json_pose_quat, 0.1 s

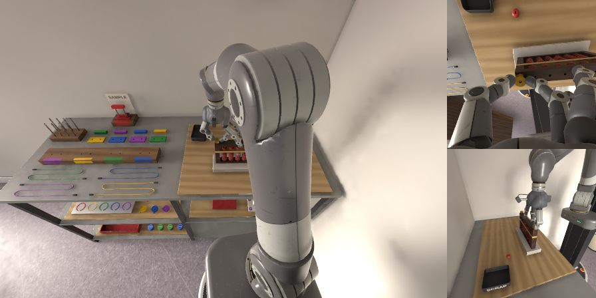R 564 87 215, 0 -1 -100, -28 -96 1, 18, tips 0 -24 175, 30 105 171, 0 17 177, -30 105 171. Base. Camera 17 145 774, 65 -10 -76, -15 -99 0
{"arm": {"position": [0.564, 0.087, 0.215], "rotation": [0.004, 0.990, -0.141, 0.001], "gripper": 0.018, "thumb": [0.000, -0.024, 0.175], "index": [0.030, 0.105, 0.171], "middle": [0.000, 0.017, 0.177], "ring": [-0.030, 0.105, 0.171]}, "base": [0.000, 0.000, 0.000]}

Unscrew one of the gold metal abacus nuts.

{"arm": {"position": [0.563, 0.087, 0.215], "rotation": [0.004, 0.997, 0.077, 0.002], "gripper": 0.004, "thumb": [0.000, -0.013, 0.171], "index": [0.030, 0.096, 0.175], "middle": [0.000, 0.002, 0.171], "ring": [-0.030, 0.098, 0.175]}, "base": [0.000, 0.000, -0.001]}
